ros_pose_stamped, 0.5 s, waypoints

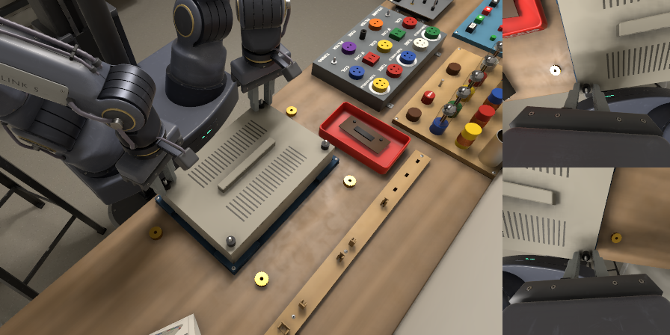R 302 -139 71, -1 0 -100, 25 -97 0, 24. L 303 132 70, -1 0 -100, -27 -96 0, 24. Base. Camera 664 -270 639, -39 39 -84, 74 67 -3
right_pose: {position: {x: 0.3016, y: -0.1389, z: 0.0705}, orientation: {x: -0.992, y: -0.126, z: 0.003, w: 0.001}}
right_gripper: {position: 0.0240}
left_pose: {position: {x: 0.3027, y: 0.1324, z: 0.0698}, orientation: {x: 0.991, y: -0.135, z: -0.003, w: 0.001}}
left_gripper: {position: 0.0243}
base: {forward: 0.0000, left: 0.0000, turn_left: 0.000}

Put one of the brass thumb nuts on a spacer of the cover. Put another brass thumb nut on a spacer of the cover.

right_pose: {position: {x: 0.3523, y: -0.1387, z: 0.1052}, orientation: {x: -0.978, y: -0.209, z: 0.001, w: -0.001}}
left_pose: {position: {x: 0.3537, y: 0.1319, z: 0.1053}, orientation: {x: 1.000, y: 0.010, z: 0.001, w: 0.002}}
base: {forward: -0.0002, left: 0.0001, turn_left: 0.000}
